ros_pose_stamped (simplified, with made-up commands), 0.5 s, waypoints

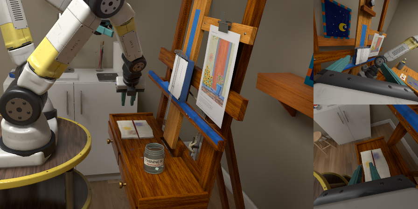R 454 166 975, 2 59 -81, 100 -3 1, 26. L 421 195 1258, 67 -70 -24, -71 -70 6, 110. Camera 211 -1227 1432, 24 92 -31, 97 -24 5
right_pose: {position: {x: 0.4538, y: 0.1658, z: 0.9751}, orientation: {x: -0.682, y: -0.663, z: -0.224, w: 0.213}}
right_gripper: {position: 0.0260}
left_pose: {position: {x: 0.4209, y: 0.1953, z: 1.2584}, orientation: {x: 0.734, y: -0.287, z: 0.558, w: 0.262}}
left_gripper: {position: 0.1100}

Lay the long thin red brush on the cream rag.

finished: true
